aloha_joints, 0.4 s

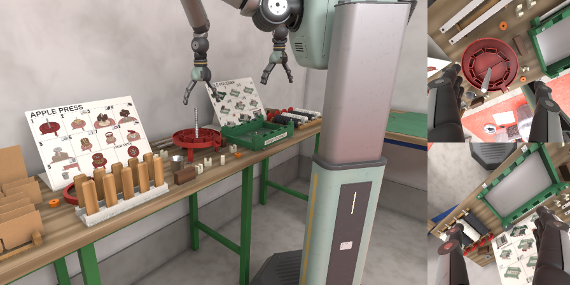R joints 109 5 -109 96 -71 17 91, 484 29 299, 0 0 -100, 0 100 0, 126, tips 0 -75 145, 23 74 147, 0 74 147, -23 74 147. L joints -15 119 -14 129 -49 5 -139, 341 445 246, 0 0 -100, 0 -100 0, 126, tips 0 76 145, 23 -74 147, 0 -74 147, -23 -74 147. Torso joints 892. Base. Camera -913 615 499, 93 -17 -34, -18 -98 -1
[-0.260, 2.082, -0.241, 2.251, -0.862, 0.083, -2.425, 1.00, 0.000, 0.076, 0.145, 0.023, -0.074, 0.147, 0.000, -0.074, 0.147, -0.023, -0.074, 0.147, 1.896, 0.091, -1.910, 1.676, -1.231, 0.289, 1.580, 1.00, 0.000, -0.075, 0.145, 0.023, 0.074, 0.147, 0.000, 0.074, 0.147, -0.023, 0.074, 0.147, 0.892, 0.000, 0.000, 0.000]

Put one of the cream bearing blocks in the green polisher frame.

[-0.244, 2.081, -0.256, 2.246, -0.866, 0.081, -2.398, 1.00, 0.000, 0.076, 0.145, 0.023, -0.074, 0.147, 0.000, -0.074, 0.147, -0.023, -0.074, 0.147, 1.896, 0.089, -1.910, 1.674, -1.232, 0.291, 1.579, 1.00, 0.000, -0.075, 0.145, 0.023, 0.074, 0.147, 0.000, 0.074, 0.147, -0.023, 0.074, 0.147, 0.892, 0.000, 0.000, 0.000]
